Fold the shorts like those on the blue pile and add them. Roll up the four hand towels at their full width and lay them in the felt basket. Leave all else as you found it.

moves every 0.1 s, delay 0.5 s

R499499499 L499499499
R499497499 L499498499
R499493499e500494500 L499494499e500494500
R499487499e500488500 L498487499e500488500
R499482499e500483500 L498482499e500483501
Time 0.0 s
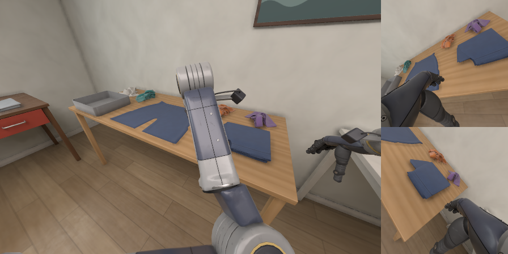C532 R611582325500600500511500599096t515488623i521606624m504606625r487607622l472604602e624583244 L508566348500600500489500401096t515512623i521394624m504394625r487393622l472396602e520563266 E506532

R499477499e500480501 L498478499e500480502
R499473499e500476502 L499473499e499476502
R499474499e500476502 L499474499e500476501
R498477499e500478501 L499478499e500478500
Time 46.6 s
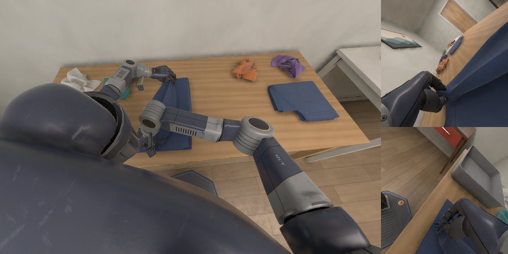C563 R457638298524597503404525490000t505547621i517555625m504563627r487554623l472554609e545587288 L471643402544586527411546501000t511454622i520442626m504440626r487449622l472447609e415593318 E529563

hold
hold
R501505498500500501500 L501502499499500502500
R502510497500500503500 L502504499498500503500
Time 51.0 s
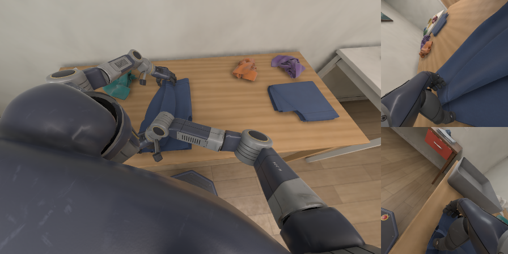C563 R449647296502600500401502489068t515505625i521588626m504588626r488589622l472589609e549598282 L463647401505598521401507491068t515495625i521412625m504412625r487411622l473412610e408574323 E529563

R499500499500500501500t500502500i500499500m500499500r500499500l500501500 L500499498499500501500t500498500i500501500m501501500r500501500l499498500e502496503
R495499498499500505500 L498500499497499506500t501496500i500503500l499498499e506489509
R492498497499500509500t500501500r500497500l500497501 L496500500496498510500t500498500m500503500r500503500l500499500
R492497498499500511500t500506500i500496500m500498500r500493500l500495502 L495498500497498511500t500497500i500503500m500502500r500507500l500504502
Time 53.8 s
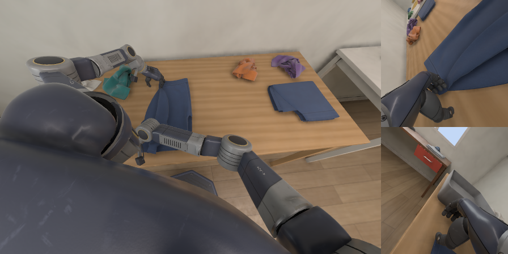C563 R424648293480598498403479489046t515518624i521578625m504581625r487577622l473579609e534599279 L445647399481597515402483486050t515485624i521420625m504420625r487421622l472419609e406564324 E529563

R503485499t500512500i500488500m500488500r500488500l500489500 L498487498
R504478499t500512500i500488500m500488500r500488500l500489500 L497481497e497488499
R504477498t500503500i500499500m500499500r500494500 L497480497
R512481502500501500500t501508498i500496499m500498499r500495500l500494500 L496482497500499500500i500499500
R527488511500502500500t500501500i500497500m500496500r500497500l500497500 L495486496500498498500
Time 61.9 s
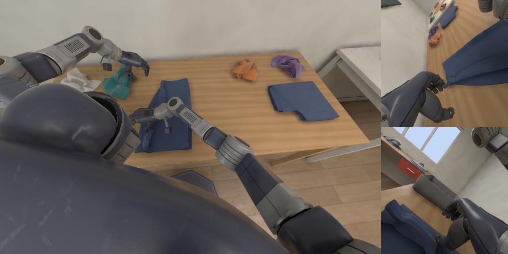C563 R434644325449586494415449491050t514514624i521579625m504579625r487579622l472582609e534599278 L431622393495599516404500472050t515485624i521421625m504421625r487420622l472418609e393553307 E529563

R487500495
R493500496500500501500
hold
hold
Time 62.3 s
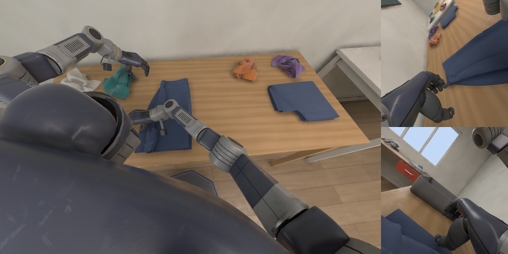C563 R428644323446584494417445491050t514514624i521579625m504579625r487579622l472582609e528598277 L431622393495599516404500472050t515485624i521421625m504421625r487420622l472418609e393553307 E529563

hold
hold
hold
hold
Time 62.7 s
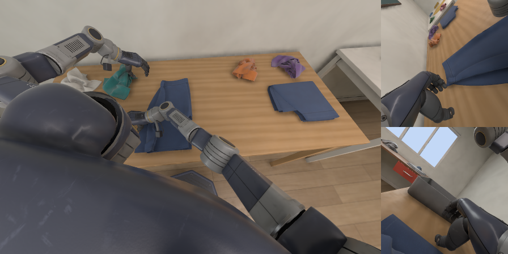C563 R423645322443582494418443491050t514514624i521579625m504579625r487579622l472582609e521595276 L431622393495599516404500472050t515485624i521421625m504421625r487420622l472418609e394553307 E529563

R502499498
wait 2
R501498498
R502496498t501505500i500496500m500496500r500496500l500497500 L504499498t500496500i500504500m500504500r500504500l500504500
R509486500500500499500t501506500i500495500m500495500r500495500l500496500 L520497496499502502500t500495500i500505500m500505500r500505500l500505500
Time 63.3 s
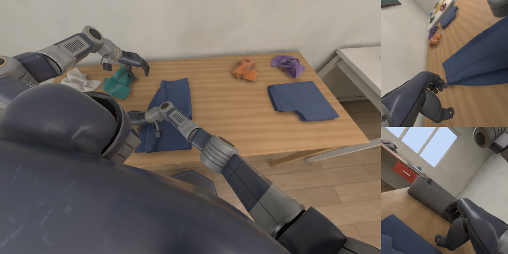C563 R423645322443582494419443491050t514514624i521579625m504579625r487579622l472582609e521595276 L431622393495599516404500472050t515485624i521421625m504421625r487420622l472418609e393553307 E529563

R516474500501500497500i500495500r500495500e534508509 L538494494497504504500t500495500i500505500m500505500r500505500e509487515
R521469500501500497500t500504500i500495500m500496500r500496500l500496500e536504511 L548492493497505505500t500495500i500505500m500504500r500504500l500504500e513482520
R523471499500500497500t500507499m500499500l500496500 L548493493497505505500i500502500m500501500r500503500e515483520
R532481498t500501500i500498500m500498500l500498500 L540498494497503504500t501488498i500506499m500504499e515488519
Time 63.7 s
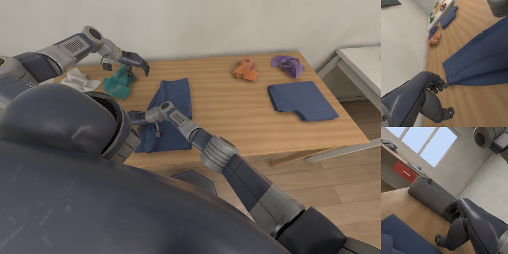C563 R423645322443582494419443491050t515514624i521579625m504579625r487579622l472582609e522595276 L431622393495599516404500472050t515485624i521421625m504421625r487420622l472418609e393553307 E529563

R541492496500500498500t500506499i500497500m500498500l500498500 L533502494498501504500t500498500i500502500m500501500e515491518
R546498496t501513497i500492498m500495499 L531503495499501504500t500501500i500501500e515491516
R547498496500500499500t500498500i500501500m500499500 L532503495499501504500i500498501
R548498496 L531503495499501504500
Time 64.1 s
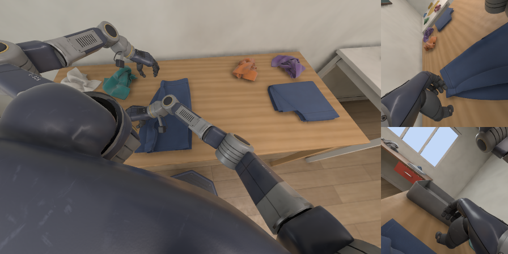C563 R430634323446584495416446491038t515521624i521573625m504573625r487574622l472577609e534598279 L447620391490599513403493478038t515480625i521427625m504427625r488426622l472424609e397548312 E529563

R548498496500499499500t499491502i500505501m500502501 L531503495499501504500i500499500
R547498496500499498500e530505489 L531503495499501504500e522494518
R547498497e529504488 L531503495499501504500e521498518
R548498497e527504486 L531503496499501504500e520505517
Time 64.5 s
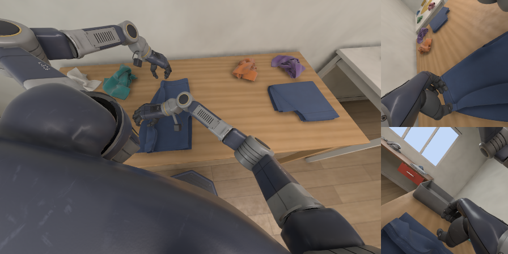C563 R448631322448586495415448491023t516530622i521567624m504570625r487573622l472574609e551602279 L462621389484598510403486481033t515476624i521429625m504428625r488428622l472425609e403542320 E529563

R548498496500499499500 L531504495498501503500e522504517
R547499496500499498500 L531503495499501504500e523503516
R547498497 L531503495499501504500e522508515
R547498497500500499500 L531503495499501504500
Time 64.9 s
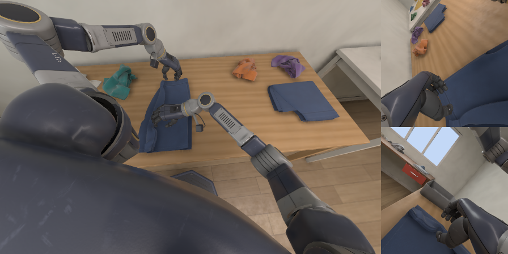C563 R468630320450586495414450491035t515522624i521572625m504572625r487573622l472574609e565607273 L475623387478597508404479482035t515478624i521428625m504428625r488428622l472425609e411539327 E529563

R548498496500500499500 L531503495499501504500
R548498496500499498500 L531503495499501504500
R544498497 L529503496499501503500
R527498498 L518502497499501502500
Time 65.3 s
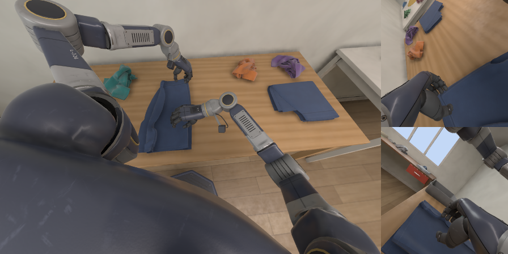C563 R487630319451587495413451491035t515522624i521572625m504572625r487573622l472574609e577609265 L487624386473596507405474484035t515478624i521428625m504428625r488428622l472425609e421540334 E529563

R509499499
hold
hold
hold
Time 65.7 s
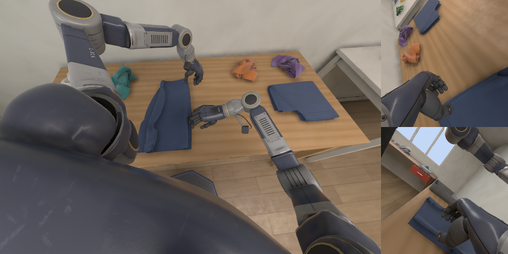C563 R510629318453588496412453491035t515522624i521572625m504572625r487573622l472574609e585611258 L502626384466594505407467486035t515478624i521428625m504428625r488428622l472425609e432542340 E529563

hold
hold
R500500500
hold
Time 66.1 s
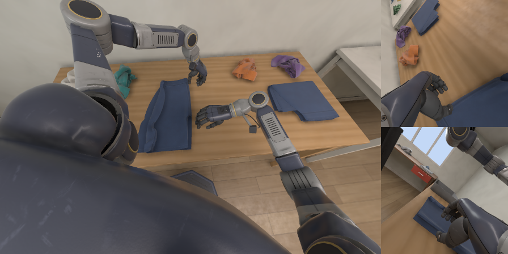C563 R514629318453588495412453490035t515522624i521572625m504572625r487573622l472574609e587610256 L504627384465594504407466487035t515478624i521428625m504428625r488428622l472425609e436543342 E529563

hold
hold
B498503500
B491510500
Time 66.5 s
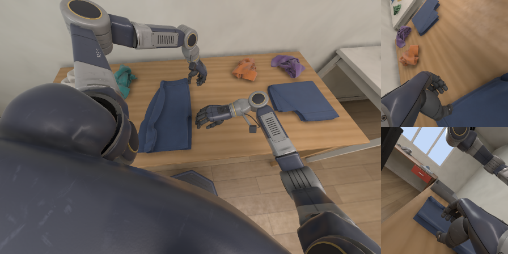C563 R514629318453588495412453490035t515522624i521572625m504572625r487573622l472574609e586610256 L504627384465594504407466487035t515478624i521428625m504428625r488428622l472425609e436543342 E529563

R499499498 B482520500
B473531501
B466539501
B462543501
B461544500
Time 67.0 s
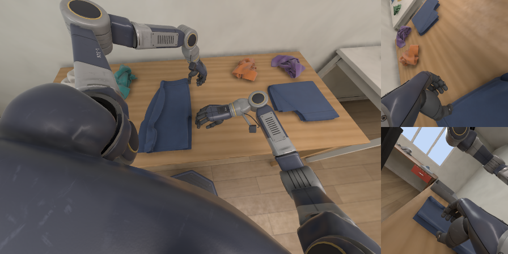C563 R514629318453588495412453490035t515522624i521572625m504572625r487573622l472574609e586610257 L504627384465594504407466487035t515478624i521428625m504428625r488428622l472425609e436543342 E529563

B462543500
B466539501
B472533501
B479524500
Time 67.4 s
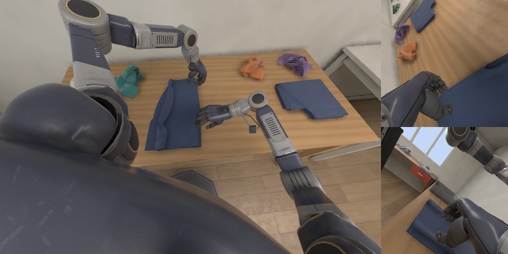C563 R513629318453588495412453490035t515522624i521572625m504572625r487573622l472574609e585610256 L504627383465594505407466487035t515478624i521428625m504428625r488428622l472425609e434542341 E528563

B488513500
hold
hold
hold
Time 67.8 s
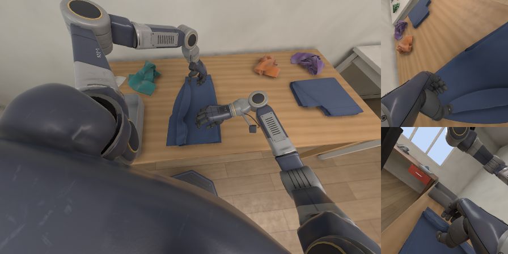C563 R515629318453588495412453490035t515522624i521572625m504572625r487573622l472574609e587610257 L505627384465594505407466487035t515478624i521428625m504428625r488428622l472425609e437543342 E529563

hold
hold
hold
hold
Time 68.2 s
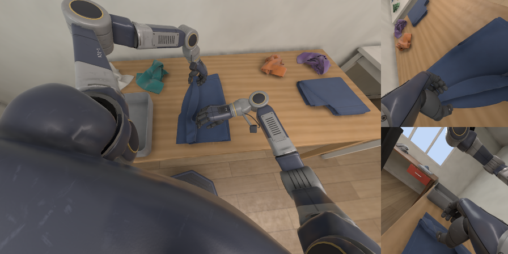C562 R515629318454588495412453490035t515522624i521572625m504572625r487573622l472574609e588610257 L506627384466594505407466487035t515478624i521428625m504428625r488428622l472425609e439543343 E529563

hold
hold
hold
R494505496500500498500 L505507496500498500500
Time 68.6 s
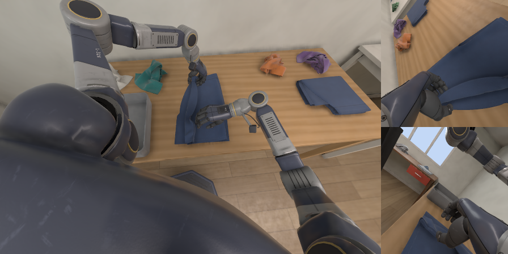C563 R514629318453588495412453490035t515522624i521572625m504572625r487573622l472574609e586610256 L504627384465594504407466487035t515478624i521428625m504428625r488428622l472425609e436543342 E529563

R488512494501500496500 L510516495499497500500
R487515494501500496500 L513520494498497500500
R487514495500501496500 L513520494499496500500
R487514494500501495500 L512519494499496500500e513510504
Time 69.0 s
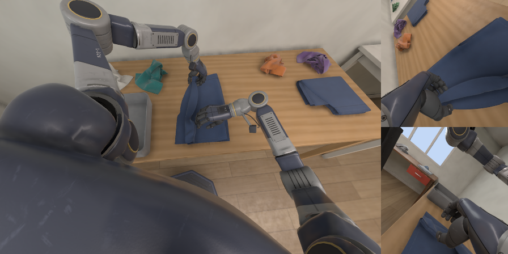C563 R514629318453588495412453490035t515522624i521572625m504572625r487573622l472574609e586610256 L504627384465594504407466487035t515478624i521428625m504428625r488428622l472425609e436543342 E529563

R487515494501500496500 L511519494499497500500e514510504
R489520495501500498500 L503523496e507513502
R492525497 L494524497500499499500e500515501
R495517498 L493516498
